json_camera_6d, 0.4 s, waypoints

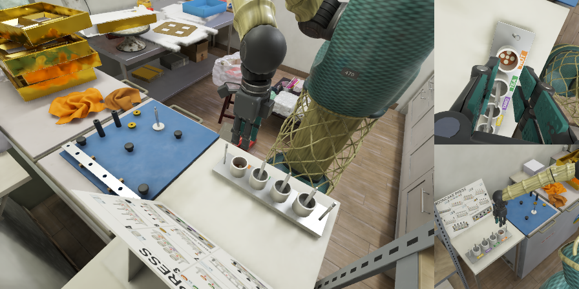R 75 -22 568, -6 69 72, 58 -57 59, 30. Camera 567, 7 -69 -72
{"arm": {"position": [0.075, -0.022, 0.568], "rotation": [-0.816, -0.449, 0.365, 0.576, -0.566, 0.590], "gripper": 0.030}}

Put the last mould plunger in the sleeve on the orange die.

{"arm": {"position": [-0.045, -0.081, 0.625], "rotation": [-0.815, -0.452, 0.362, 0.576, -0.567, 0.589], "gripper": 0.030}}
